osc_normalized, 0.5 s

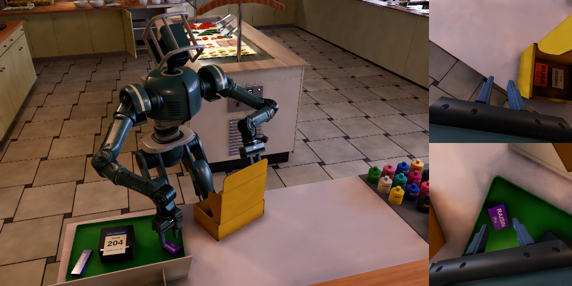R 521 -355 816, -1 -1 -100, 21 -98 1, 52. L 465 147 880, 50 -8 -86, -4 -100 7, 30. Base. Camera 1406 -795 1790, -69 52 -50, 61 79 -2

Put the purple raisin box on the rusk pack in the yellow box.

[-0.004, 0.010, -0.157, 0.001, -0.011, 0.058, 0.06, 0.000, 0.000, 0.000, 0.000, 0.000, 0.000, 0.46, 0.000, 0.000, 0.000]
